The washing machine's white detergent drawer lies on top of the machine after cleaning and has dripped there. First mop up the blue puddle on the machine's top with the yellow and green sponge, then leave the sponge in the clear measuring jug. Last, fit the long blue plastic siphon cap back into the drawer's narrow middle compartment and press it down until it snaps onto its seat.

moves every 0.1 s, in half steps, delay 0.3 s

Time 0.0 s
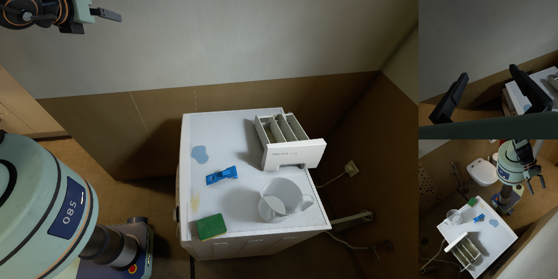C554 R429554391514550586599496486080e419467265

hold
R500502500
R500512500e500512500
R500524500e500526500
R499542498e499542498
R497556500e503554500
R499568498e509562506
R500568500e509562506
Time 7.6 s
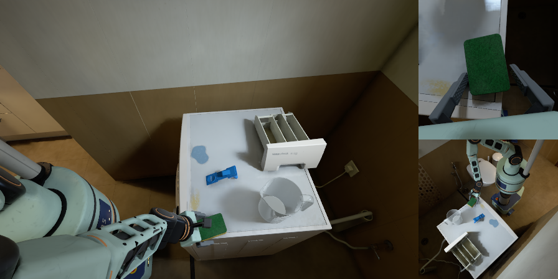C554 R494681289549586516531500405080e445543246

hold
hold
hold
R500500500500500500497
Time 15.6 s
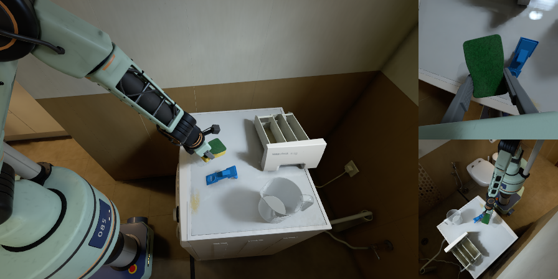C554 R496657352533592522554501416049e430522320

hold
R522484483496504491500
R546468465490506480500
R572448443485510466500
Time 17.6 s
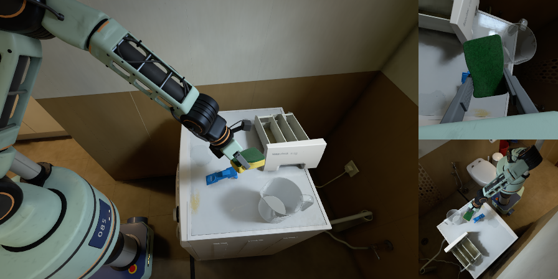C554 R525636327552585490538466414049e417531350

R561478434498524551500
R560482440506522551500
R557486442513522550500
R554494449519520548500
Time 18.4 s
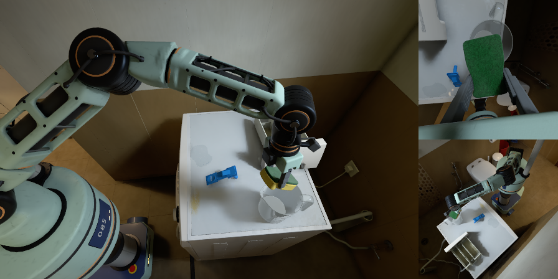C554 R544629310502599484532484407049e448556340

hold
R502500496
R502498499
hold
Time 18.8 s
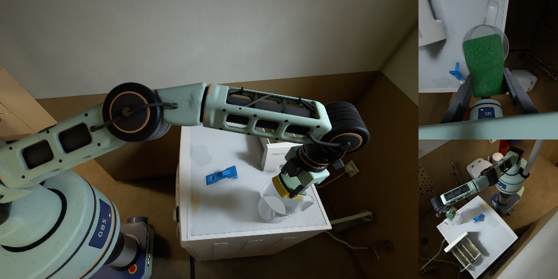C554 R549631305485599493529497404049e464569319

hold
hold
hold
hold
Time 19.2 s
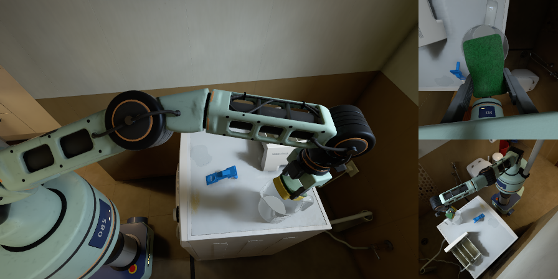C554 R550631304484599495528499404049e466571315

hold
hold
hold
R497528502
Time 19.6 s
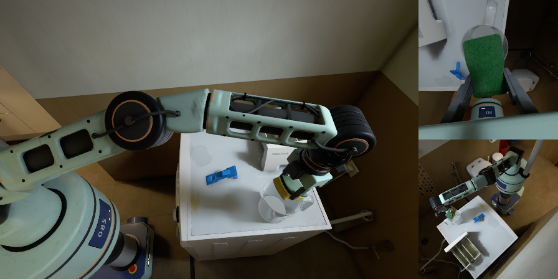C554 R550631304484599495528499404049e466571315

R497558502
R498592504
R498610501
R500618500
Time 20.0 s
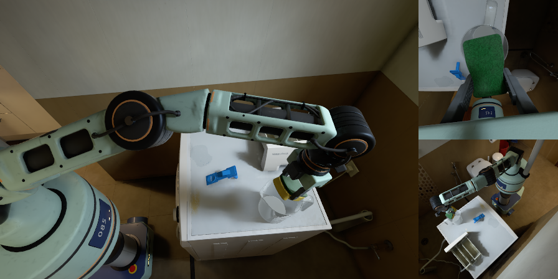C554 R550632304484599495528499404049e466571315

R499620498
R497610500500500500500
R496596498e509554506
R500582500
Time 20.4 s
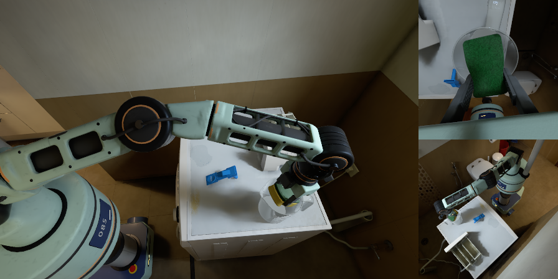C554 R550646305484599495528499404049e466576318

R501570502
R501546502
hold
hold
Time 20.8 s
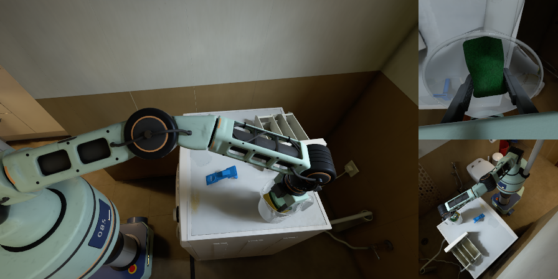C554 R549663304483598495528499404049e467584318

hold
R499500498
hold
R499500498500500500520
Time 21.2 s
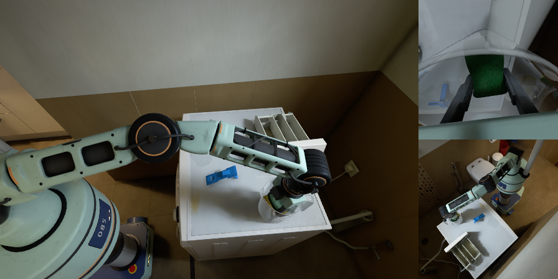C554 R550668305484598495528499404049e468588318

hold
hold
hold
hold
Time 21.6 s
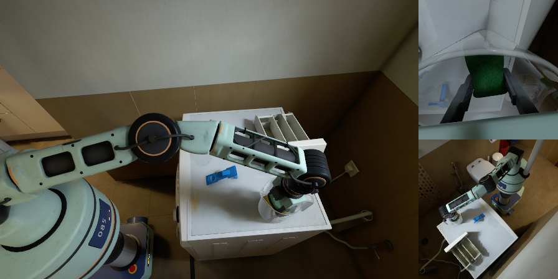C554 R550668305484599495528499404049e468588318

hold
R498494501
R498468501
R500434500
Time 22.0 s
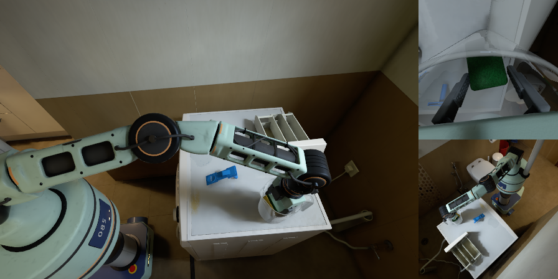C554 R550668305484599495528499404069e468588318

R500396500
R499376498
R499378498
R499394498
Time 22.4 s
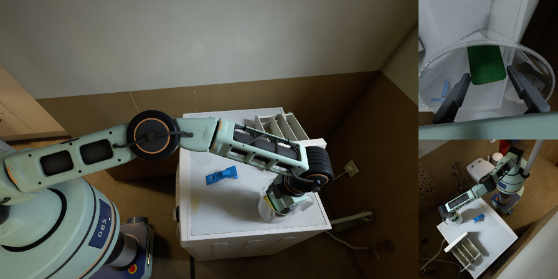C554 R550663305484598495528499404069e468586318

R499428498
hold
hold
R498494501
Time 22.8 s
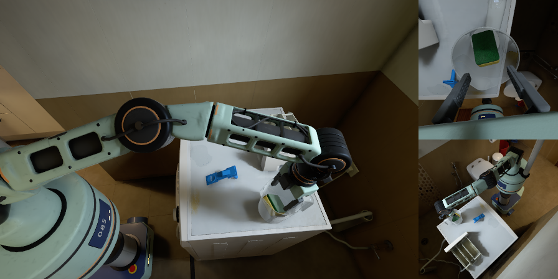C554 R550646305484599495528499404069e466577318

hold
hold
R504496532502498493500
R511494564504496485500e480486547
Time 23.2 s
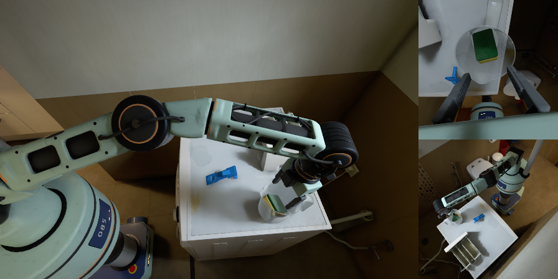C554 R550642305484599495528499404069e466575317

R517492602505494476500
R522494629506492471489
R524496642506492465500
R525500646508490464480
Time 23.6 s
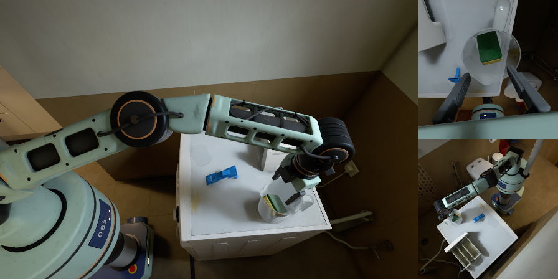C554 R551642309487599495529499404069e465574319

R524504652508490464500
R524506652508490464472
R526510651508490464500e452504576
R524512652510490463500
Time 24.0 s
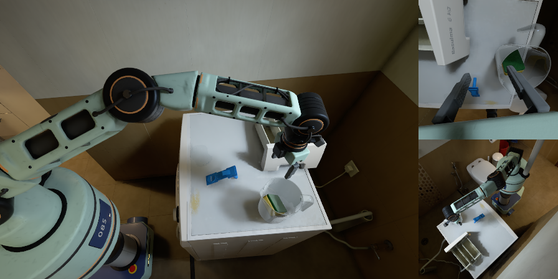C554 R554642330504600498533497406062e459570331

R523514650510490463500
R523516650510490463500
R522524646508490464500
R523536643506490465500
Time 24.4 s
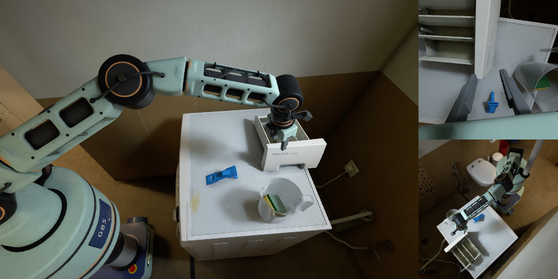C554 R558643352522597503537494407040e453570343

R521554637508492467500
R522564629507492470500
R517566610507494472500
R513558590506494478500
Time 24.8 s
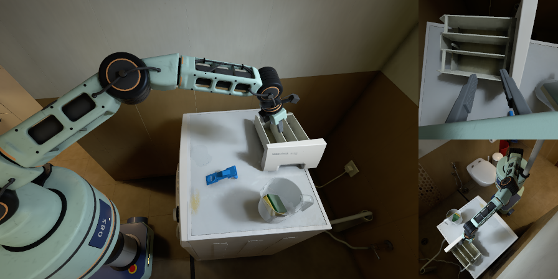C554 R562647374539592508540491409040e447574351

R509540558
hold
hold
hold
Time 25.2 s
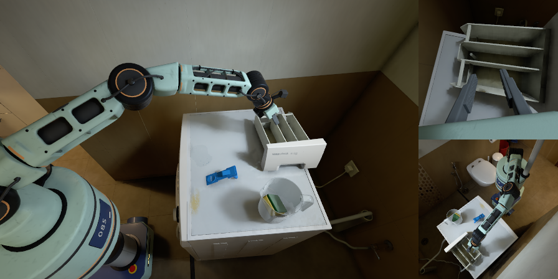C554 R565657391551585512542488410040e446584357

hold
hold
hold
hold
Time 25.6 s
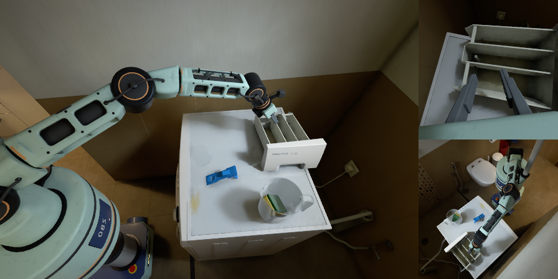C554 R565658393553584513542488410040e446587357

hold
hold
R499498498
hold
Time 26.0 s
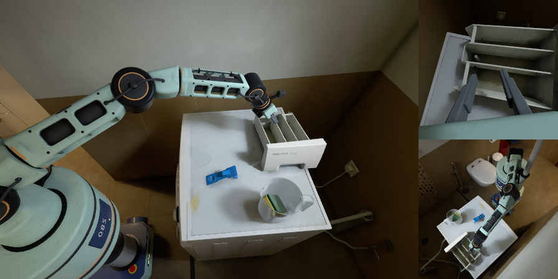C554 R565659393553584513542488410040e446587357

hold
hold
R496524501
R491546504
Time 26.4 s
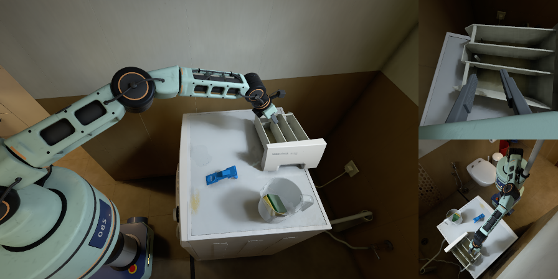C554 R565658393553584513542488410040e446587357

R491566504
R492566503499498498500
R484548499e486518515
R474528495
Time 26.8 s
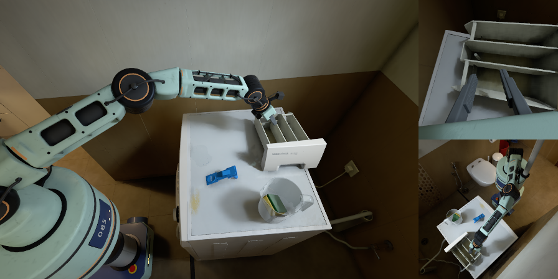C554 R565662393553584513542488410040e445588357

R457510492502496499500
R445500486502492499500
R434500482502490499500
R427500480499488498500
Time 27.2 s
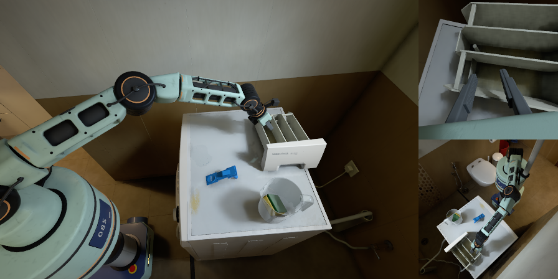C554 R562670394553584513543487411040e444592359

R423500478499488498500
R424500475499488498500
R426500471500488500500
R426500468500486500500
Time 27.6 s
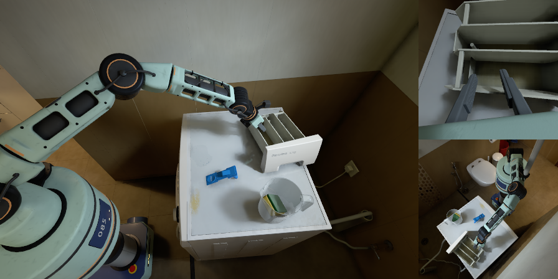C554 R553670391553583517547487413040e438581363

R428500467500486500500e506408451
R431500464500488500500
R440500470500490500500
R452500473500492500500
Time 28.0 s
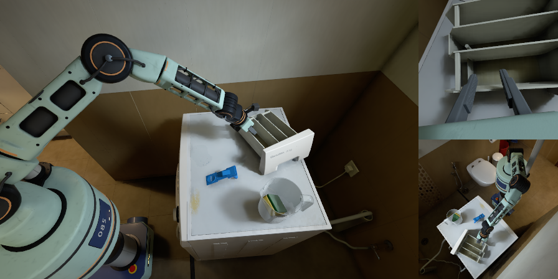C554 R544670388553583520552487416040e435566361

R461510474500492500500e549450406
R466508478e571458374
R464504475498494501500e580462347
R454498469500492500500e577470340
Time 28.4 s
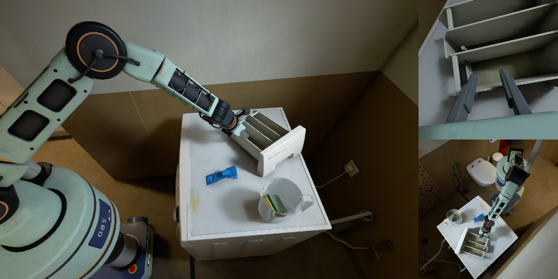C554 R534670383552582523557487419040e438554351

R452492466502488499500e563476350
R448492464503488498500
R456490468503490498500
hold
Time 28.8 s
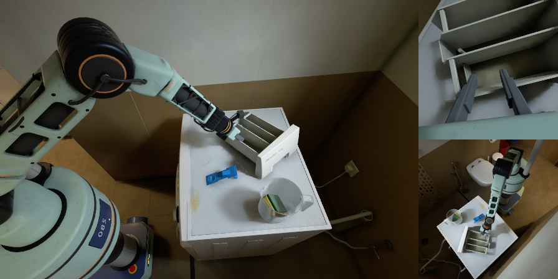C554 R528671379551583524560486421040e448548332

R484496489503496500500
R492498496
hold
R499500498
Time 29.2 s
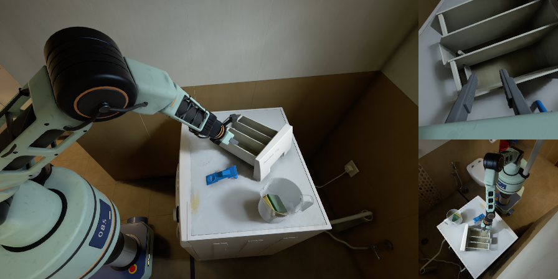C554 R522670374551582527563486424040e454545315

R500500497500500500500
R500500497
hold
hold
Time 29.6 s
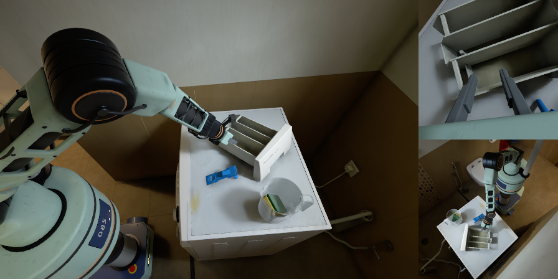C554 R521669374550582528564487424040e454545313

hold
hold
hold
hold
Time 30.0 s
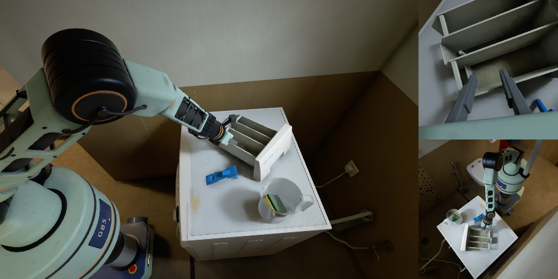C554 R521669374551582528564487424040e454545313

hold
R498468501
R498440497500502500500
R493430470502514503500
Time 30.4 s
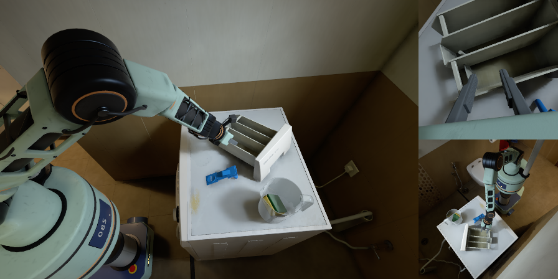C554 R521669374551582528564487424040e454545313

R487442440505528506513
R486468411507540510500
R484486395507548510522
R480496390506550511500
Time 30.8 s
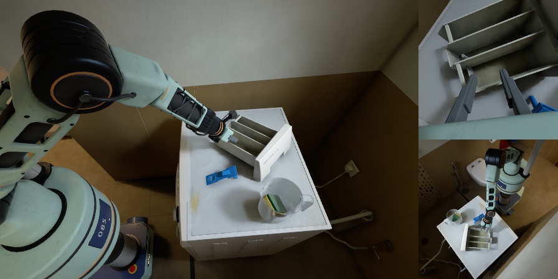C554 R521662372551582527562487422040e450540314

R477502390507550512500
R479502388507550512500
R479504388508550511500
R478502401507544510500
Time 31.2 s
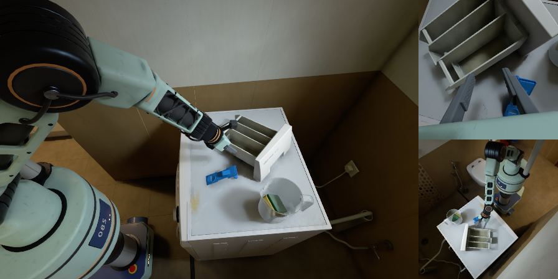C554 R518660357552583518543493410060e447533309

R482502419506536508500
R488502447502524506500
R494500472
R497500490
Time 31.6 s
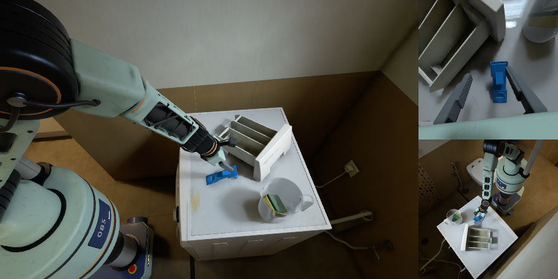C554 R515660341551586509519499402062e445530302

hold
hold
hold
hold
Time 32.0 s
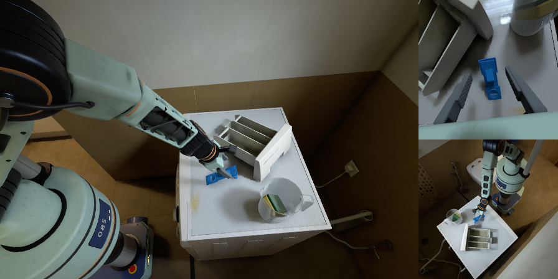C554 R514660336549587506511500401062e444529301

hold
hold
hold
hold
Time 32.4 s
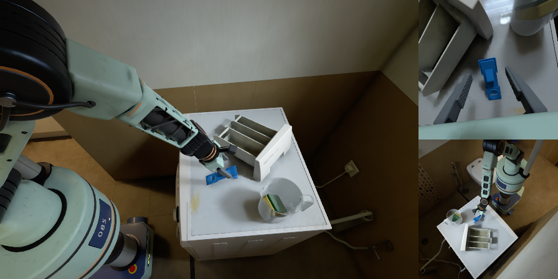C554 R514661336549587505511500401062e444529301

R504520499
R511542502500502500496
R517560502
R520564503500502500492
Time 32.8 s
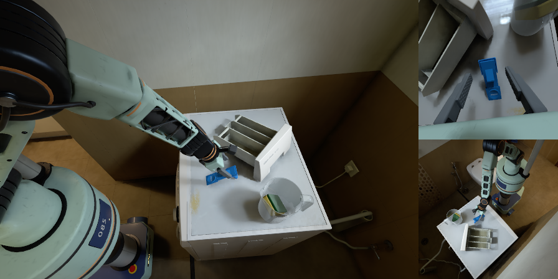C554 R514661336549587505511500401062e444529301

R520558503
R517548502
R514534502
hold
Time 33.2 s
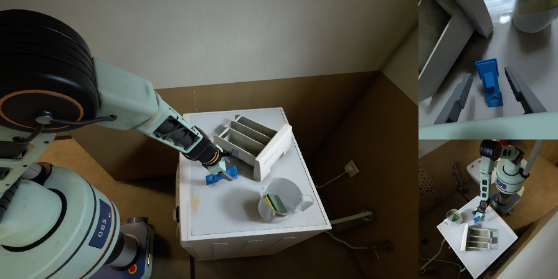C554 R516669337549587505510500401055e449535301

hold
R500502500500500500460
R500500500500500500460
R500500500500500500460
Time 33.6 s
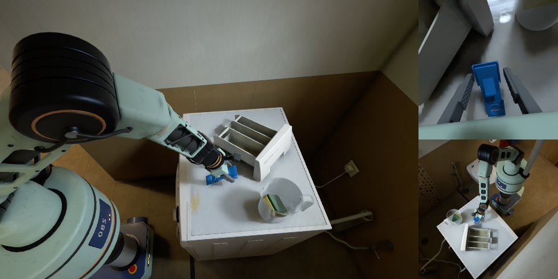C554 R518674337549587505510500401054e454540300

R500500500500500500460
R497500500500500500490
R498500501500500500490
R498500501502500499490
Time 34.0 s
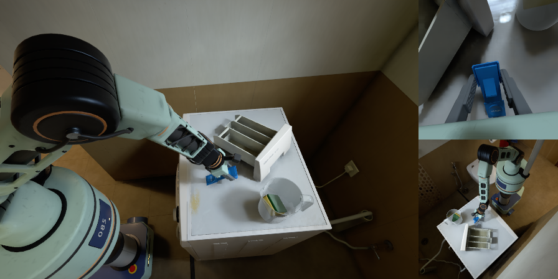C554 R518674337549587505510500401040e454541300

hold
hold
R500500500
R500500500500500500500
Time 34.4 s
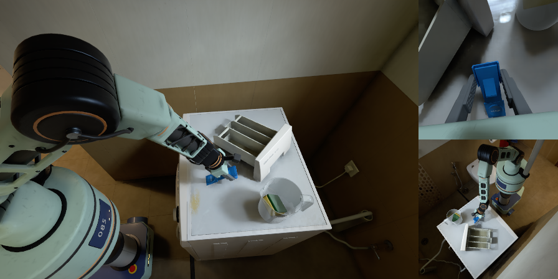C554 R518674337549587505510500401040e454541300

hold
hold
hold
hold
